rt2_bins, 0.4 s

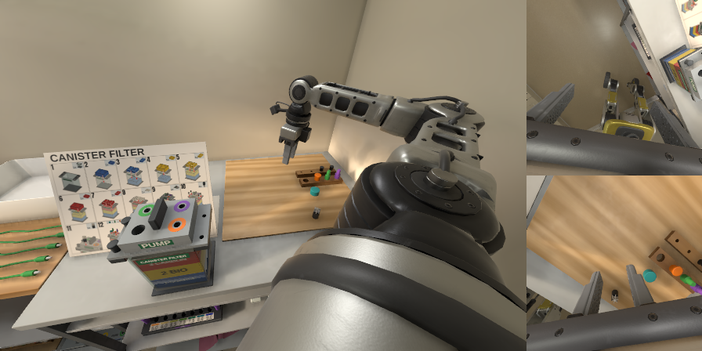R 314 -522 195, 10 1 -99, 9 -100 0, 35. L 362 178 417, 0 0 -100, 0 -100 0, 110. Base. Head -54 38. Camera 91 -70 505, 46 -64 -61, -81 -59 0

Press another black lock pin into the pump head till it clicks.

0 108 48 98 129 123 97 173 128 128 128 128 128 128 0 128 128 128 128 128
